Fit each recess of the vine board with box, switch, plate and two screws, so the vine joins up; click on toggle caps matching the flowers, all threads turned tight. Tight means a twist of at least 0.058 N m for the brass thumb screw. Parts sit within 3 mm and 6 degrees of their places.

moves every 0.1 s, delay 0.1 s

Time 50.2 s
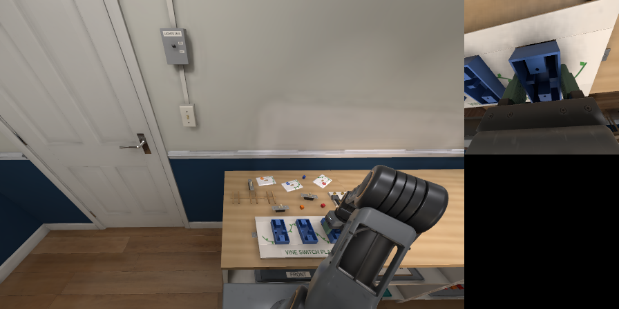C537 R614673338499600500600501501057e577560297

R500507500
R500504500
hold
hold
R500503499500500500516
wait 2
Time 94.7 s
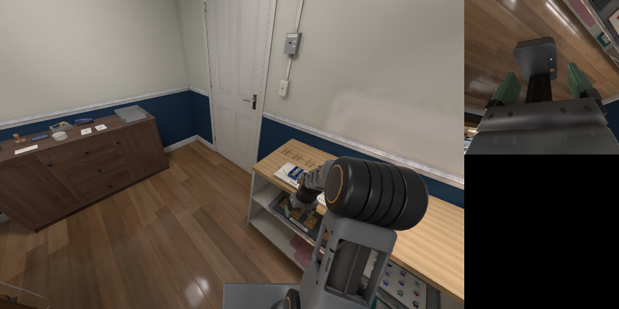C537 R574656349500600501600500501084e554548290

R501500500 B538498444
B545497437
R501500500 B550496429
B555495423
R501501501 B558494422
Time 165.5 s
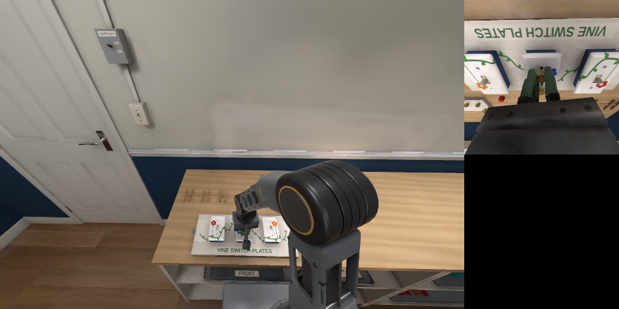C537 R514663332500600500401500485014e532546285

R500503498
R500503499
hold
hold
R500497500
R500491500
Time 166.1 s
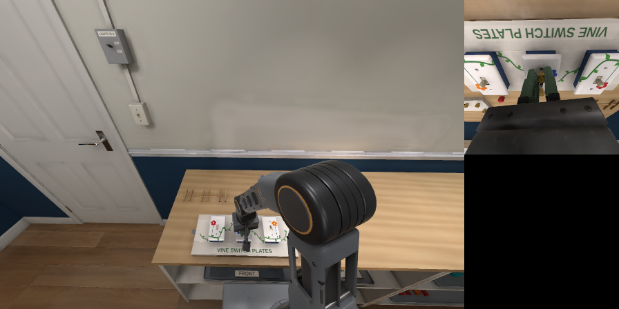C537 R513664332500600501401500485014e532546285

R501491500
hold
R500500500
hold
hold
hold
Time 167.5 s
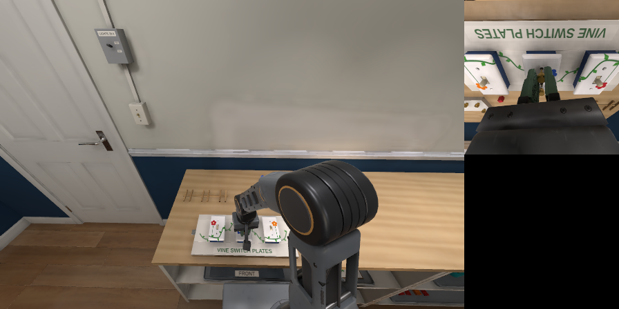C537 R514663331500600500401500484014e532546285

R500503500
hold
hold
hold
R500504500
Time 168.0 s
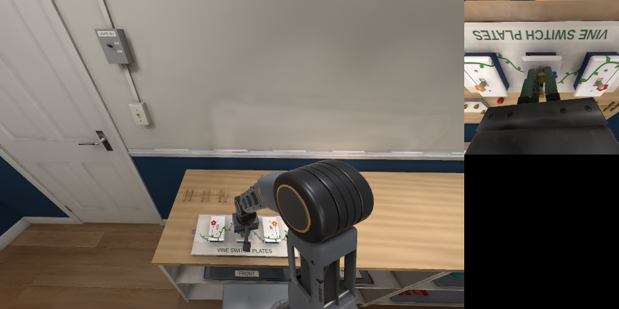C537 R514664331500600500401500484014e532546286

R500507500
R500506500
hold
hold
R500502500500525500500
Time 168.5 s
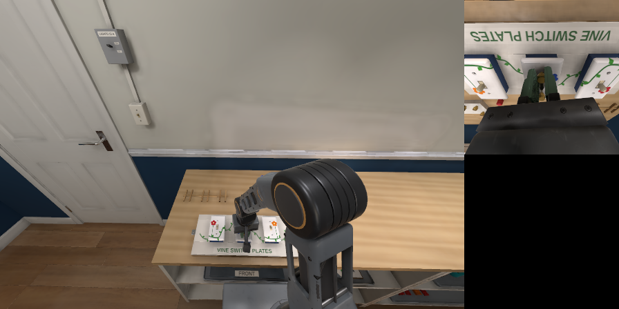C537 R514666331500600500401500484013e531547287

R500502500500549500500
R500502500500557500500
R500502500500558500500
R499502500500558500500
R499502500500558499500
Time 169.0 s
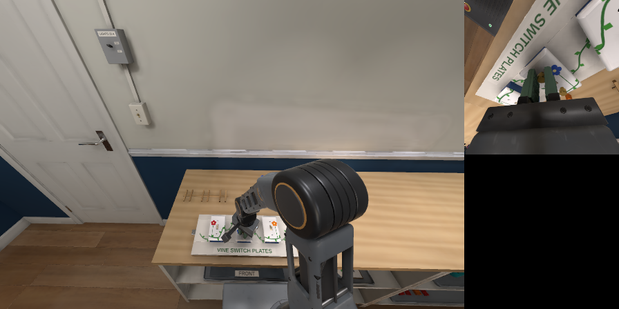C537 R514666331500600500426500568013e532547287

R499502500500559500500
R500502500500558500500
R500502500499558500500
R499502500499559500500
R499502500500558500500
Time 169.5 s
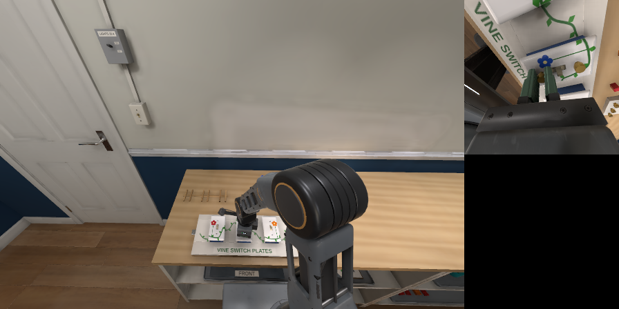C537 R514666331500600500527500596013e531547287

R499502500500558500500
R499502500500558500500
R500502500500558500500
R500502500499558500500
R499502500499558500500
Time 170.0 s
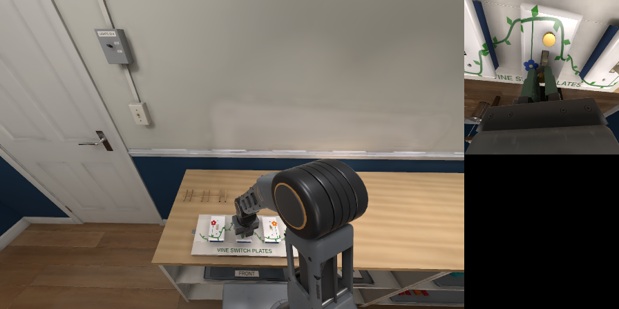C537 R514666331500600500598500520013e531547287

R499502500500559500500
R500502500500559500500
R500502500500558500500
R500502500500558500500
R500502500500558500500
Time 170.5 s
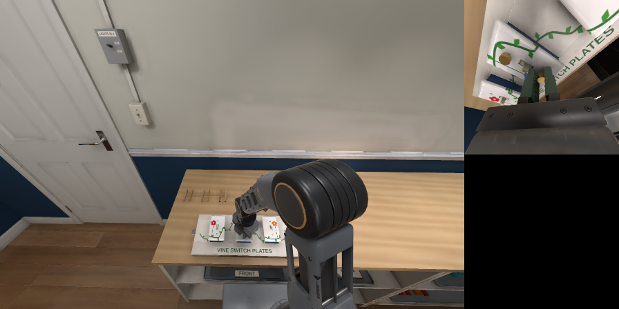C537 R514666331500600500562500422013e531547287

R500502500500558500500
R499502500499558500500
R499502500499554500500
R500502500500534500500
hold
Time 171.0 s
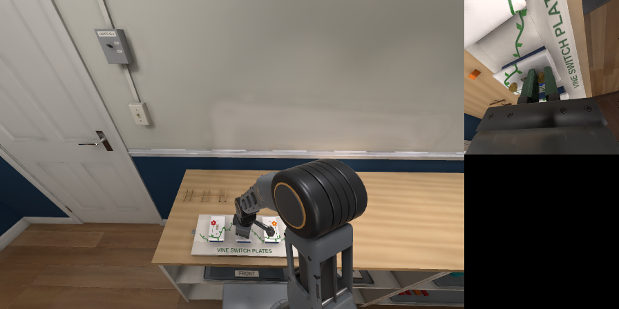C537 R514666331500600500466500406014e531547288

hold
hold
R500502500500500500510
R500502500500500500506
hold
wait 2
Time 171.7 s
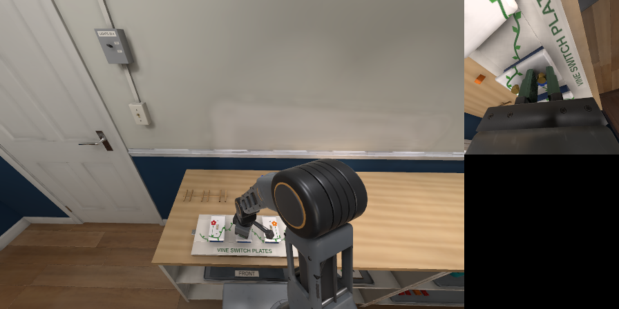C537 R514667331500600500461500408020e531547288

hold
R500496500500499500500
R500489500500496500500
R500487500500482500500
R500493500500463500500
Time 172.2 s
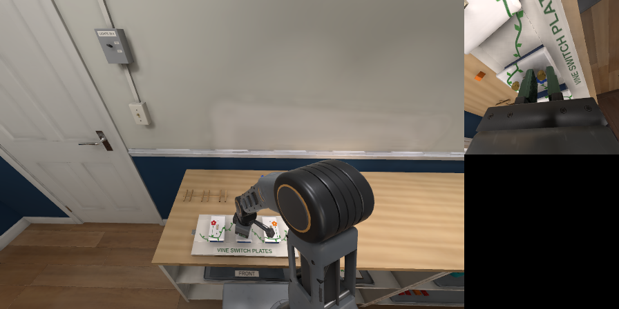C537 R514664331500600500467500405020e532546286

R500499500500450500500
R500500500500445500500
R500500500500443500500
R500500500500443500500
R500500500500442500500
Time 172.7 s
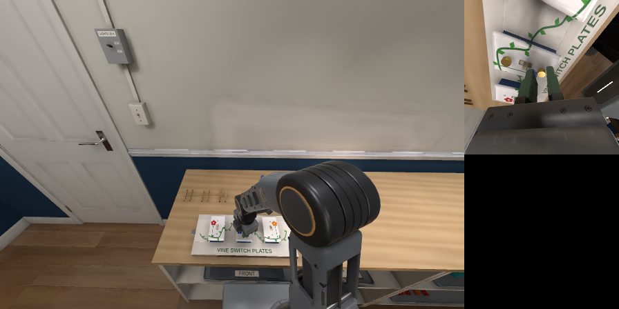C537 R514663331500600500560500420020e533546284

R500500500500442500500
R500500500500443500500
R500500500500443500500
R500500500500443500500
R500500500500443500500
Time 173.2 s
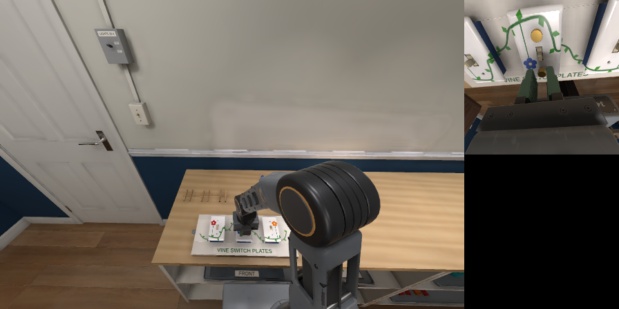C537 R514663331500600500599500517020e533546284

R500500500500443500500
R500500500500443500500
R500500500500443500500
R500500500500442500500
R500500500500443500500
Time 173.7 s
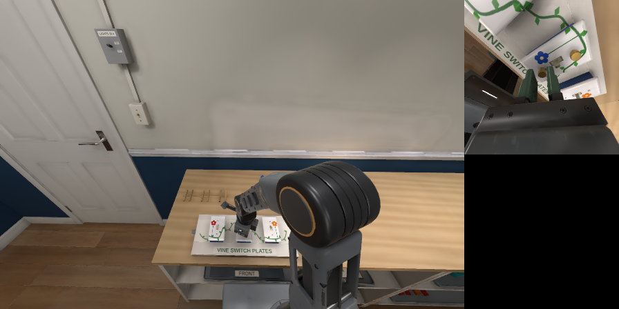C537 R514663331500600500530500595020e533546284

R500500500500443500500
R500500500500443500500
R500500500500443500500
R500500500500443500500
R500500500500442500500
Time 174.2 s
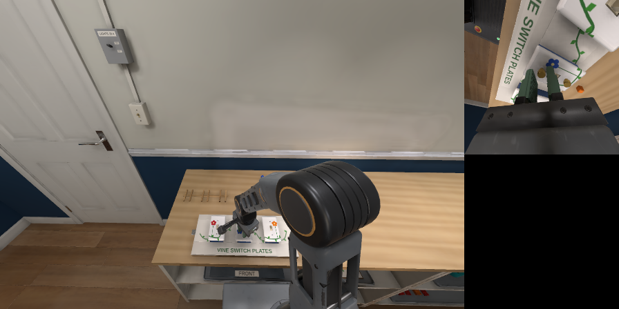C537 R513663331500600500430500571020e532546284

R500500500500444500500
R501500500500448500500
R501504500500459500500
R500510500500478500500
R500511500500492500500
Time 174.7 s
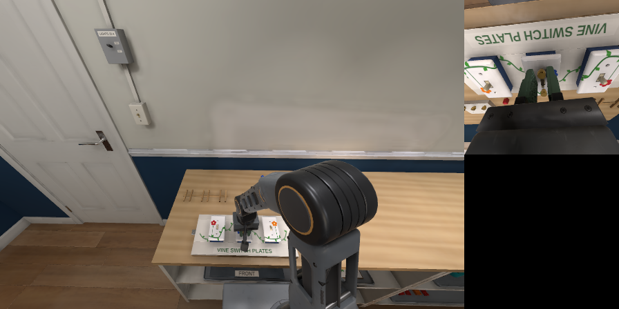C537 R514664331500600500401500488020e532546285

R500506500500498500500
hold
hold
R500500500500500500480
hold
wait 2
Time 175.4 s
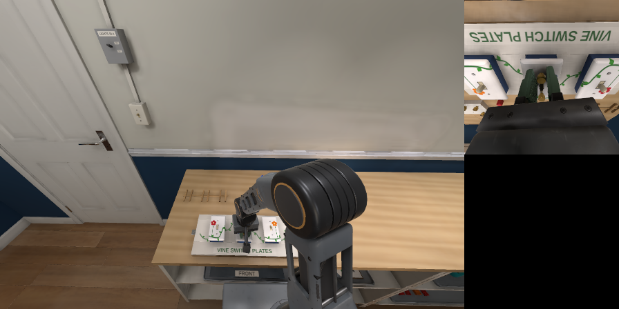C537 R514666331500600500401500484020e531547287

hold
hold
R500500500500513500500
R500501500500536500500
R500501500500552500500
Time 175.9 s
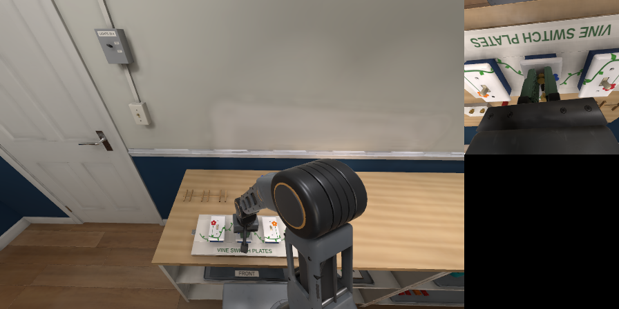C537 R514666331500600500400500500014e531547287

R500501500500557500500
R500501500499558500500
R500501500499558500500
R500501500500557499500
R500501500500556499500
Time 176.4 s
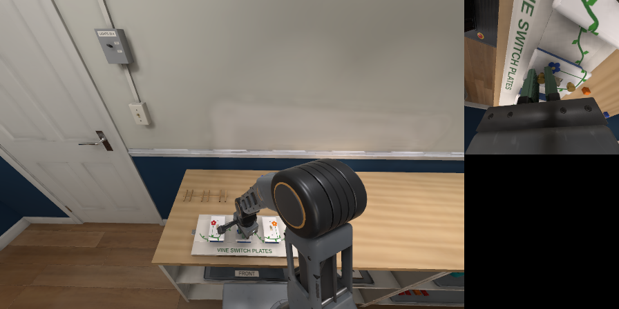C537 R514667331500600500453500588014e531547288

R500501500499557500500
R500501500499558500500
R500501500500558500500
R500501500500557500500
R500501500499558500500
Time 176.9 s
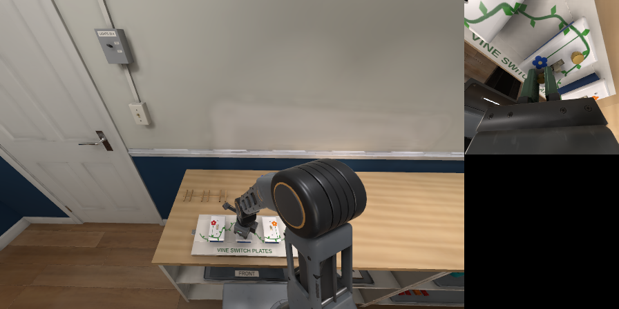C537 R514667331500600500557500582014e531547288

R500501500499557500500
R500501500500557500500
R500501499500558500500
R500501499500558500500
R499501500500558500500
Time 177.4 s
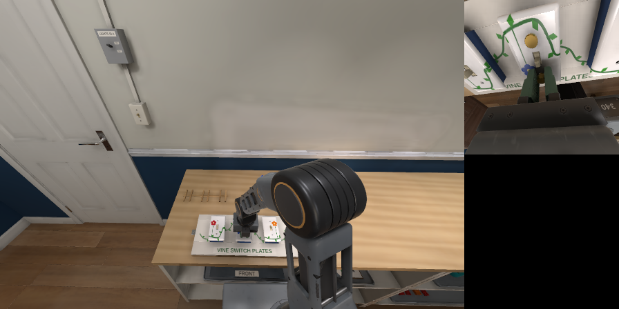C537 R514667331500600500599500486014e531547288

R499501500499558500500
R499501500499557500500
R499501500500557500500
R499501500500558500500
R499501500500557500500
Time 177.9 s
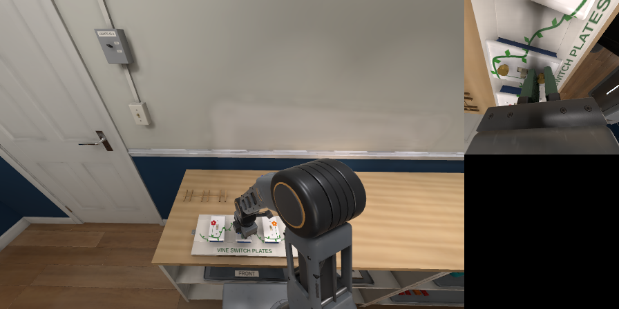C537 R514667331500600500533500405014e531547288

R499501500500557500500
R499501500500545500500
R499501500500522500500
hold
hold
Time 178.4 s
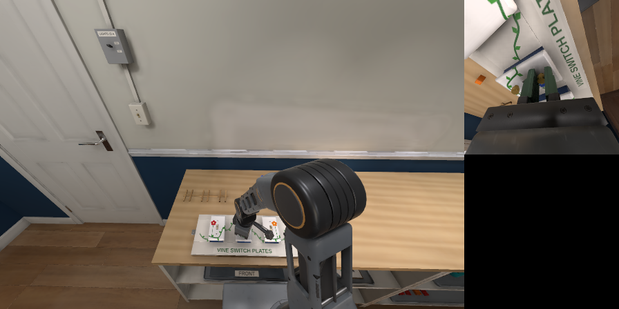C537 R514667331500600500460500408014e531547288

R500501500499499500510
R500501500499499500506
hold
hold
R499499500
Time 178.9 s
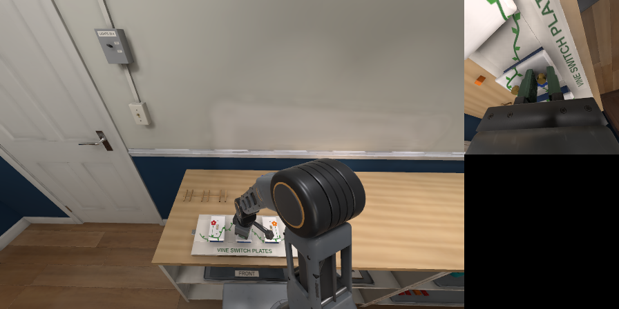C537 R514667331500600500461500408020e531547288

R500492500500497500500
R500486500500492501500
R500489500500474501500
R500496500500456500500
R500500501500447500500
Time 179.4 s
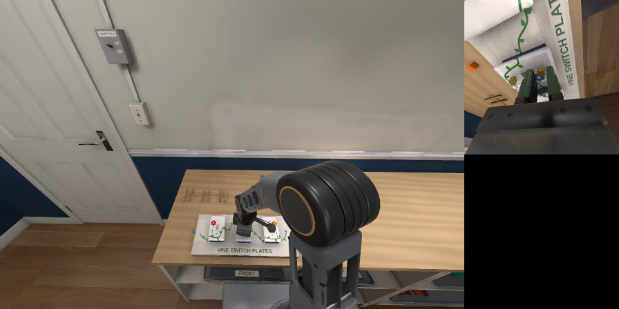C537 R514663331500600500489499401020e533546285

R500500501500444500500
R500500500500442500500
R500500500500442501500
R500500500500443501500
R500500500500442500500
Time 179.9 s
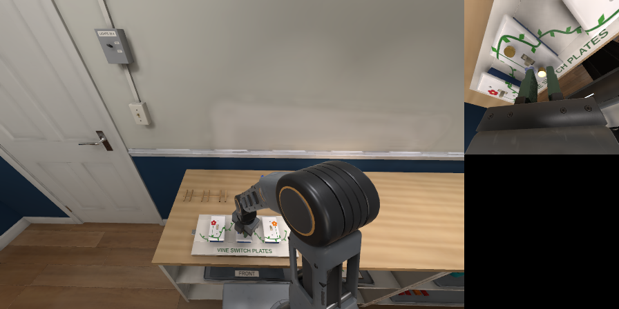C537 R514663331500600499582500443020e533546285

R500500500500442500500
R500500500500443500500
R500500500500443501500
R500500500500443501500
R500500501500442500500
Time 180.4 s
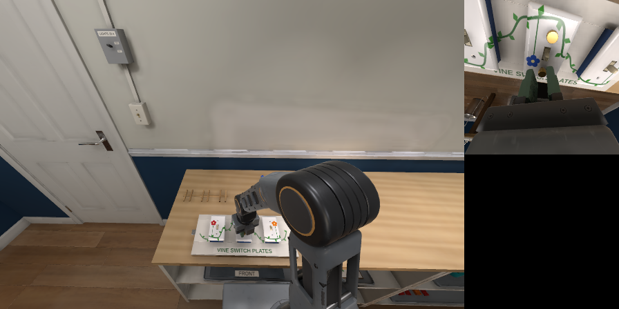C537 R513663331500600500588501547020e533546285

R500500500500442500500
R500500500500442500500
R500500500501442500500
R500500500500443501500
R500500500500443500500
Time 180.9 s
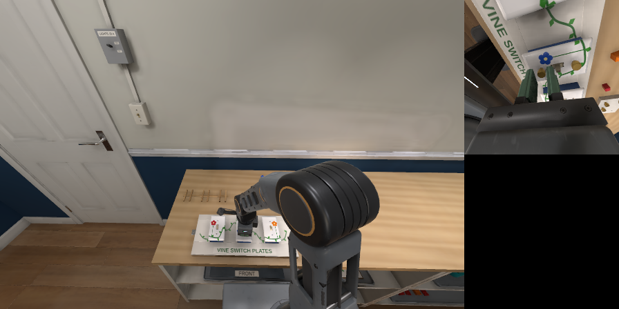C537 R513663331500600500498500600020e532546285

R500500501500443500500
R500500500500442500500
R500500500500442500500
R500500500500442501500
R500500500500446501500
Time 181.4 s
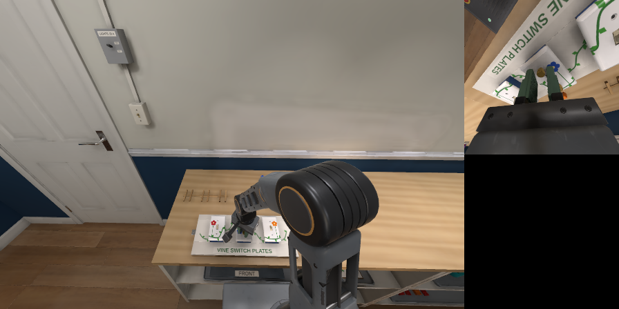C537 R513663331500600500410500543020e532546285

R501501500500452500500
R500506500500468500500
R500512500500487500500
R500509500500496500500
R500503500
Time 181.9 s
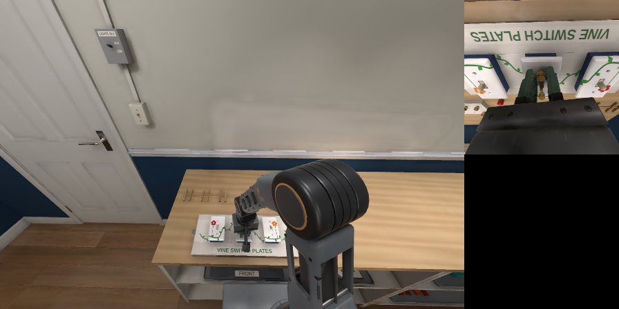C537 R513666331500600499401500485020e532547287

hold
hold
R500500500500500500480
hold
hold
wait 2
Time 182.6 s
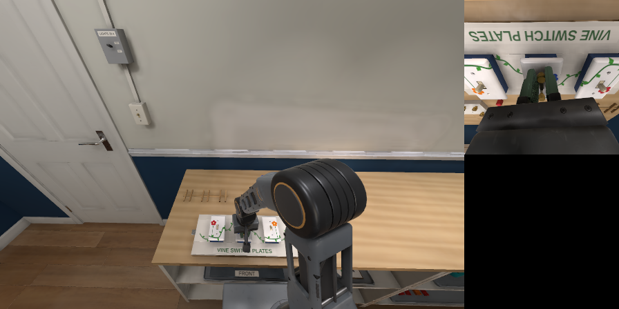C537 R513666331500600500401500484014e531547288

hold
R500500500500504500500
R500501500500525500500
R500502500500546500500
R500502500500555500500
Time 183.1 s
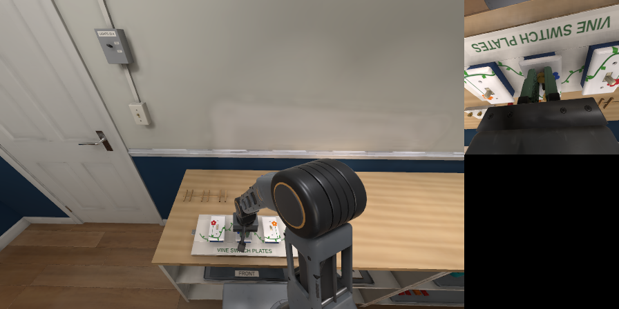C537 R513666331500600500400500510014e531547288

R500502500500558500500
R499502500500558500500
R499502500499558500500
R499502500499559500500
R499502500500558500500
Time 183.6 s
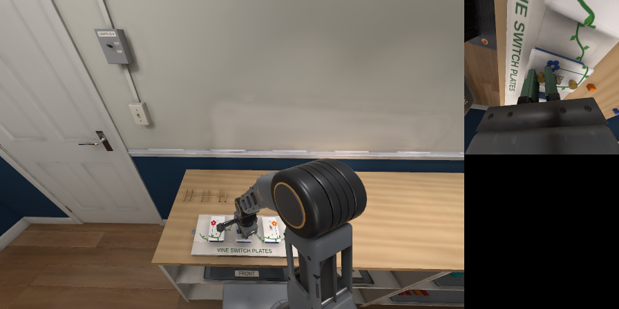C537 R514667331500600500463500593014e531547288

R499502501500558500500
R499502501500558500500
R499502501500558500500
R499502501500557500500
R499502501500558500500
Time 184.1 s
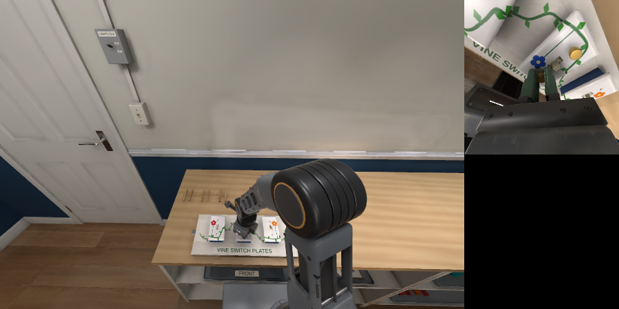C537 R514667331500600500566500576014e531547288

R499502501500558500500
R499502501500558500500
R499502501500558500500
R499502501500558500500
R499502501500558500500
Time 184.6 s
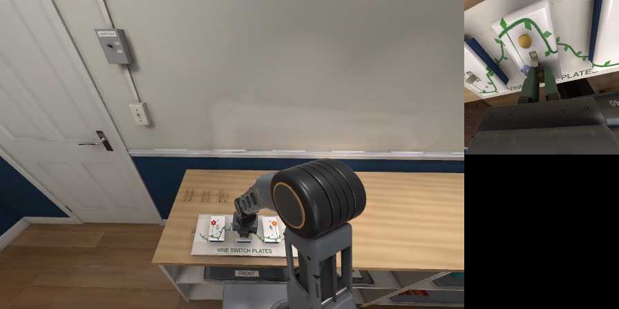C537 R514667331500600500597500476014e531547288

R499502501500558500500
R500502501500558500500
R500502501500557500500
R500502501500557500500
R500502500500557500500
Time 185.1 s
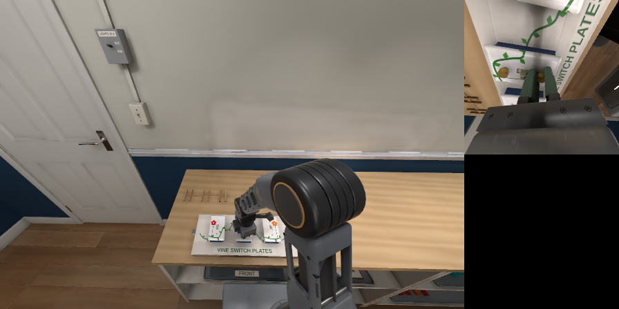C537 R513667331500600500522500403014e531547288

R500502500500554500500
R500502500500534500500
hold
R500502500500502500500
hold
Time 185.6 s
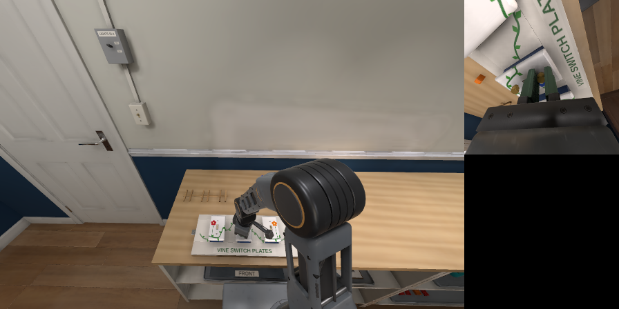C537 R513667331500600500461500408014e531547288

hold
R500502500500499500510
R500502500500499500506
hold
hold
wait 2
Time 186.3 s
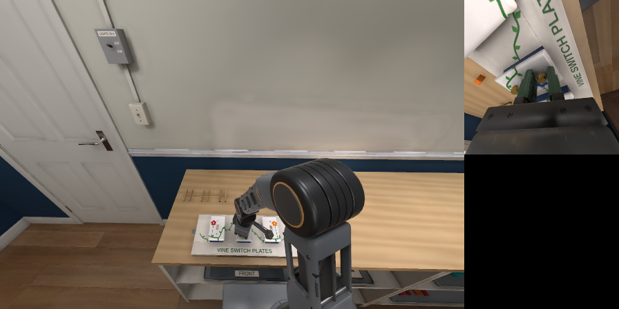C537 R513667331500600500461500408021e531547288

R500498500
R500492500500498500500
R500486500500492500500
R500489500500474500500
R500496500500455500500
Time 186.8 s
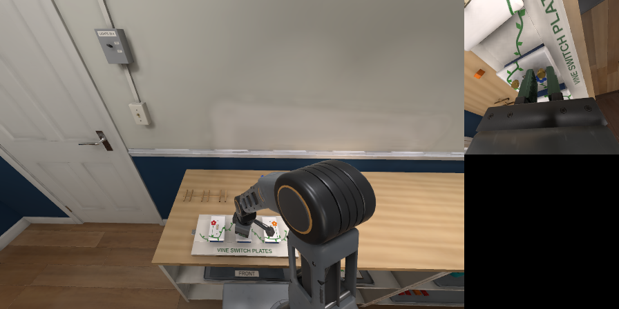C537 R513663331500600500471500404020e532546285

R500500500499446500500
R500500500499444500500
R500500500500443501500
R500500500500442501500
R500500500500442500500
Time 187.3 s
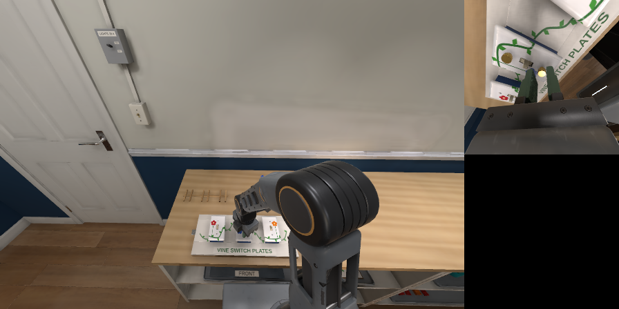C537 R513663331500600500568500427020e532546285

R500500501500443500500
R500500500500443500500
R500500500500443500500
R500500500500443500500
R500500500500442500500
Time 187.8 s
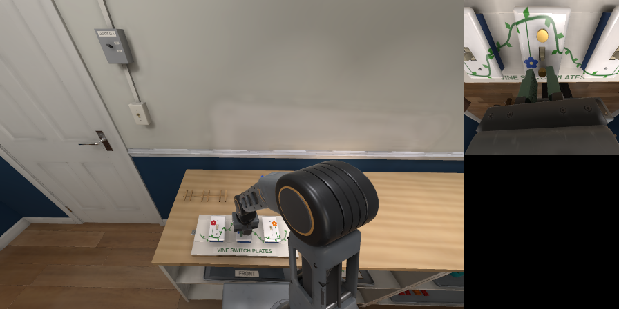C537 R513663331500600500596500527020e532546285

R500500500500442500500
R500500500500443500500
R500500500500443501500
R501500500500442500500
R501500500500442500500
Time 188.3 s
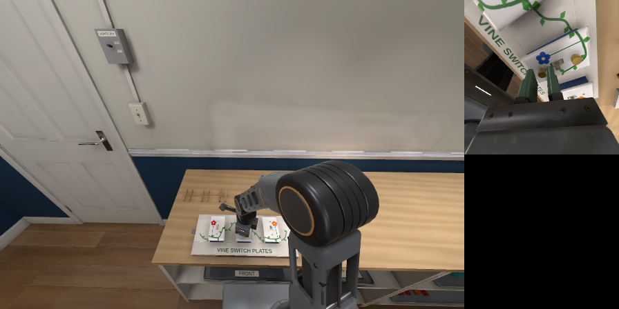C537 R513663331500600500519500598020e532546285

R500500500500443500500
R500500500500442500500
R500500500500442500500
R500500500500442500500
R500500500500443500500
